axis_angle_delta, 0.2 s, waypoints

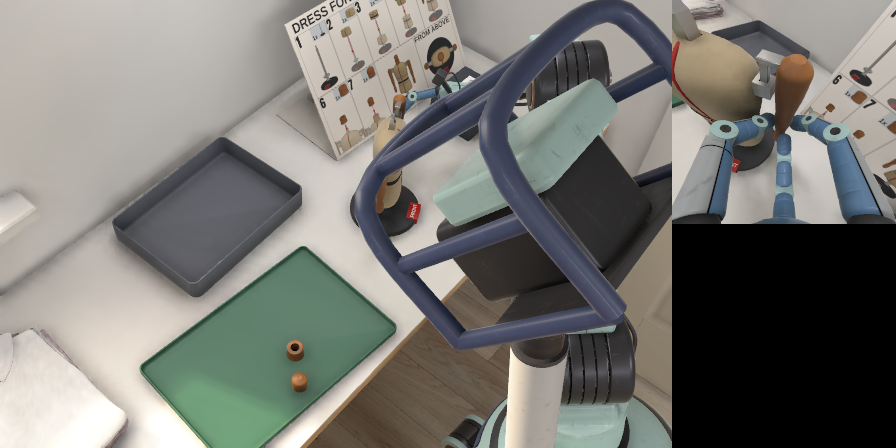R 486 -270 154, 62 60 -52, 50 -80 -32, 19, tips 0 -20 147, 12 9 147, -15 9 147. Base. Camera -140 618 1218, 41 -46 -78, -74 -68 1

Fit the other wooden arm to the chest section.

position: 0.0 0.0 -0.4; gripper: 0.4; thumb: 0.0 0.6 -0.2; index: -0.5 -0.6 -0.2; middle: 0.0 0.0 0.0
base: 0.0 0.0 0.0
